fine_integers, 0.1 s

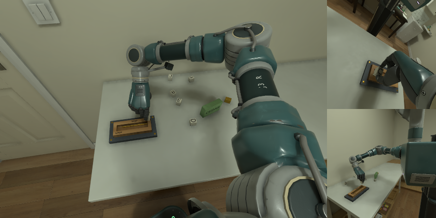R 464 -155 91, 0 0 -100, -86 51 0, 12, tips 15 28 124, 15 66 125, 7 45 63, -10 42 56, -22 42 51. Base. Head -29 52. Camera 120 -40 578, 54 -30 -79, -49 -87 0
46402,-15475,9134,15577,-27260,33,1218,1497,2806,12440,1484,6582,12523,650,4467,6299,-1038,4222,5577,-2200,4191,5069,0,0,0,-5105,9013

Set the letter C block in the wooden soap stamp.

46235,-13863,7435,17621,-25976,22,0,1604,4106,12120,1729,5345,12234,647,4419,6368,-1060,4245,5563,-2128,4109,5132,4,-6,-2,-5099,9014
